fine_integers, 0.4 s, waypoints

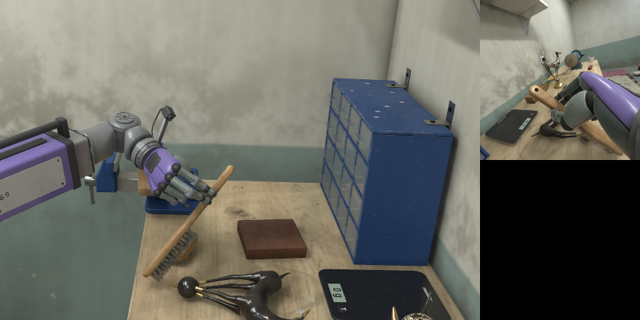R 566 -232 1067, 47 -72 -51, -72 -65 24, 15, tips 15 33 121, 23 63 123, 6 62 122, -8 29 64, -17 31 56. Camera -183 -943 1554, 71 60 -37, 67 -74 6
56594,-23221,106667,21739,-8015,10585,1490,1486,3265,12129,2302,6273,12286,573,6238,12231,-781,2875,6388,-1720,3139,5633

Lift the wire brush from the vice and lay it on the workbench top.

61353,-26356,99887,27142,-7870,8202,0,1863,6256,10636,2138,4452,11693,519,4712,11512,-800,2901,6281,-1677,3142,5700
